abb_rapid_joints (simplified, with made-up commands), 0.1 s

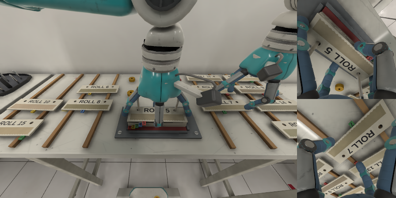R joints 87 65 -105 122 -97 60 -107, 369 -258 47, -1 0 -100, 100 1 -1, 56, tips 0 -35 123, 93 0 111, 0 35 123, -93 0 111. L joints 75 16 -80 103 -106 85 -80, 317 -20 37, 0 0 -100, -100 1 0, 42, tips 0 27 123, 79 0 120, 0 -28 123, -79 0 120. Torso joints 485. Base. Head 0 43. Camera 159 0 234, 73 0 -68, 0 -100 0
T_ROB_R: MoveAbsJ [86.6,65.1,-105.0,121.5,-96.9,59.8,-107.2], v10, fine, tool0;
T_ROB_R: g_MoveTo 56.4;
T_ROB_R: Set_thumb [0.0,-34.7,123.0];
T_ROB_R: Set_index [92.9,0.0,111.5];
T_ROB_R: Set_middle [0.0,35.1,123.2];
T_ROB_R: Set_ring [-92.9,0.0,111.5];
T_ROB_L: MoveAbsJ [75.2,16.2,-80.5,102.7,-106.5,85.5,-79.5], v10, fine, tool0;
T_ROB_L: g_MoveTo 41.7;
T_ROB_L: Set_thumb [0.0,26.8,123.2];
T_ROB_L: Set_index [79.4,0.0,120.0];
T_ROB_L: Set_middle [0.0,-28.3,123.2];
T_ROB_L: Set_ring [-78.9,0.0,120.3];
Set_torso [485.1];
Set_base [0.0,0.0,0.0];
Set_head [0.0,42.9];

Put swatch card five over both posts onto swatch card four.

T_ROB_R: g_MoveTo 56.7;
T_ROB_R: Set_thumb [0.0,-34.9,123.0];
T_ROB_R: Set_index [97.0,0.0,107.5];
T_ROB_R: Set_middle [0.0,34.6,123.1];
T_ROB_R: Set_ring [-97.0,0.0,107.5];
T_ROB_L: MoveAbsJ [74.9,16.1,-80.8,102.5,-106.9,85.1,-79.5], v40, fine, tool0;
T_ROB_L: g_MoveTo 27.2;
T_ROB_L: Set_thumb [0.0,21.7,122.2];
T_ROB_L: Set_index [79.0,0.0,120.2];
T_ROB_L: Set_middle [0.0,-20.3,121.2];
T_ROB_L: Set_ring [-79.3,0.0,119.7];
Set_base [0.2,0.0,0.0];
